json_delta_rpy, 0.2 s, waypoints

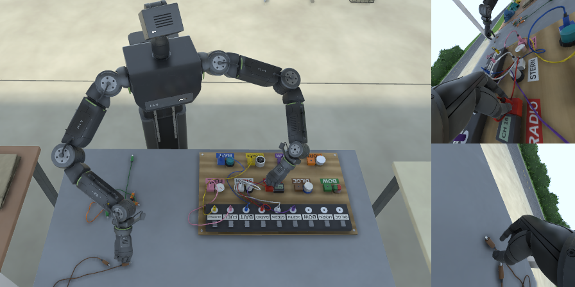R 577 -304 49, 0 -31 -95, 100 1 0, 13, tips 13 21 104, 13 57 106, 5 36 63, -8 33 56, -18 33 51. L 444 347 57, 1 -8 -100, -34 94 -8, 2, tips 12 -29 104, 14 -49 105, 6 -38 53, -8 -35 47, -18 -35 43. Base. Camera 1162 -169 1436, -57 21 -79, 31 95 3

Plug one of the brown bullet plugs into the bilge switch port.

{"right": {"position": {"x": 2.9, "y": 0.2, "z": -4.6}, "rotation": {"roll": 0.0, "pitch": 0.1, "yaw": 0.0}, "thumb": {"thumb_x": 0.1, "thumb_y": -0.3, "thumb_z": 0.0}, "index": {"index_x": -0.2, "index_y": 0.2, "index_z": -0.2}, "middle": {"middle_x": 0.4, "middle_y": 0.1, "middle_z": -0.2}, "ring": {"ring_x": 0.3, "ring_y": 0.8, "ring_z": -1.4}, "little": {"little_x": -0.1, "little_y": 0.0, "little_z": -0.4}}, "left": {"position": {"x": 0.8, "y": -0.5, "z": -2.8}, "rotation": {"roll": 0.0, "pitch": 0.1, "yaw": 0.0}, "grip": 0.00, "thumb": {"thumb_x": 1.4, "thumb_y": -12.7, "thumb_z": -4.0}, "index": {"index_x": 2.1, "index_y": 11.9, "index_z": -5.0}, "ring": {"ring_x": -0.4, "ring_y": 0.6, "ring_z": 0.4}, "little": {"little_x": 0.8, "little_y": 1.0, "little_z": 0.9}}, "base": {"forward": -0.1, "left": 0.4, "turn_left": 0.0}}
